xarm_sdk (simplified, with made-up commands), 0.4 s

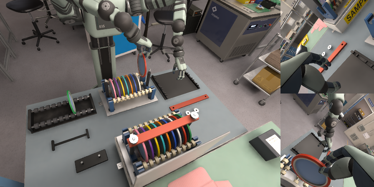R 514 69 292, 0 3 -100, 12 99 3, 3, tips 13 33 105, 20 48 106, 5 48 105, -8 35 50. L 553 299 117, 0 -1 -100, -100 0 0, 41, tips 12 -13 104, 20 -66 105, 5 -66 105, -8 -34 55. Base. Camera 1041 -228 734, -55 32 -77, 41 91 9
right.set_servo_cartesian([513.6, 68.6, 292.0, 178.2, -0.4, 173.3])
right.set_gripper_position(29)
right.move_thumb(12.6, 32.7, 104.6)
right.move_index(19.5, 48.0, 105.7)
right.move_middle(5.4, 48.1, 105.4)
right.move_ring(-8.0, 34.8, 50.0)
left.set_servo_cartesian([552.8, 298.6, 116.5, -180.0, -0.4, -89.8])
left.set_gripper_position(434)
left.move_thumb(12.5, -12.5, 104.3)
left.move_index(19.9, -66.2, 104.9)
left.move_middle(5.4, -66.3, 105.1)
left.move_ring(-8.1, -34.0, 55.2)
base.move(0.0, 0.0, 0.0)

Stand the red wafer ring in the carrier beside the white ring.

right.set_servo_cartesian([513.8, 69.6, 206.6, 177.9, -0.4, 179.5])
right.set_gripper_position(0)
right.move_thumb(13.3, 39.6, 102.8)
right.move_index(19.3, 44.4, 104.2)
right.move_middle(5.2, 44.9, 104.0)
right.move_ring(-8.0, 34.8, 49.9)
left.set_servo_cartesian([552.6, 297.5, 117.0, -179.9, -0.3, -89.8])
left.set_gripper_position(438)
left.move_thumb(12.4, -12.6, 104.3)
left.move_index(20.0, -66.3, 104.9)
left.move_middle(5.3, -65.5, 105.0)
left.move_ring(-8.1, -34.0, 55.3)
base.move(0.1, 0.0, 0.0)
